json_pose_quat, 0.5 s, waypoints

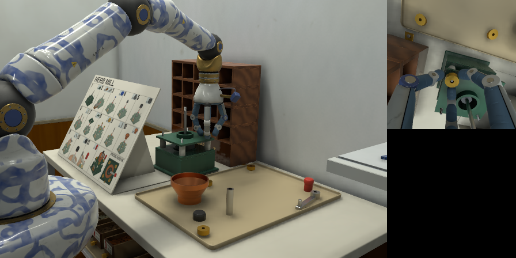R 641 160 941, 0 -1 -100, -98 20 0, 30, tips 0 -23 146, 20 11 147, -20 11 147. Base. Camera -52 -717 1219, 57 79 -23, 81 -59 1
{"arm": {"position": [0.641, 0.160, 0.941], "rotation": [0.003, 0.633, -0.774, 0.002], "gripper": 0.030, "thumb": [0.000, -0.023, 0.146], "index": [0.020, 0.011, 0.147], "middle": [-0.020, 0.011, 0.147]}, "base": [0.000, 0.000, 0.000]}

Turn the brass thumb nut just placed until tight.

{"arm": {"position": [0.640, 0.159, 0.941], "rotation": [0.001, 0.496, -0.868, 0.005], "gripper": 0.008, "thumb": [0.000, -0.017, 0.145], "index": [0.013, 0.007, 0.145], "middle": [-0.011, 0.006, 0.144]}}
